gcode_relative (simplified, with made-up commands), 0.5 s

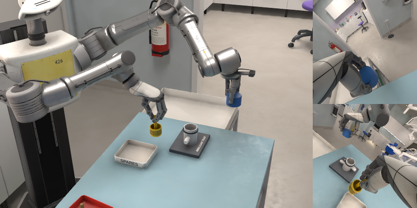R 557 189 164, 7 5 -100, 83 55 9, 3, tips 17 40 134, 25 58 135, 7 61 135, -11 55 131. L 647 514 157, 0 0 -100, 54 -84 0, 50, tips 13 -18 134, 25 -85 135, 7 -83 135, -11 -77 131. Base. Camera 1501 -565 911, -67 54 -50, 64 77 -2

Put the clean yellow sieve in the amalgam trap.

T1 G91 G1 X39.3 Y99.3 Z20.8 A-0.1 B-0.2 C3.0 S0.0
T1 M100 (thumb) 0.0 1.0 -0.5
T1 M100 (index) 0.0 -1.1 -0.4
T2 G91 G1 X0.2 Y0.3 Z-0.3 A0.0 B0.0 C0.0 S34.4
